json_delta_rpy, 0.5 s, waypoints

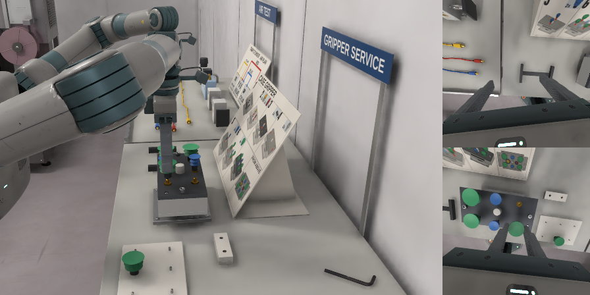R 496 -48 153, 0 0 -100, 9 -100 0, 42. L 467 400 162, -1 0 -100, 30 -95 0, 127. Base. Camera 571 -1010 584, 5 92 -38, 100 -5 1

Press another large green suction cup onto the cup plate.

{"right": {"position": {"x": -1.2, "y": -0.6, "z": -20.6}, "rotation": {"roll": 0.1, "pitch": 0.1, "yaw": -0.1}, "grip": 0.25}, "left": {"position": {"x": 0.1, "y": -0.2, "z": 0.1}}, "base": {"forward": 0.1, "left": -0.1, "turn_left": 0.0}}
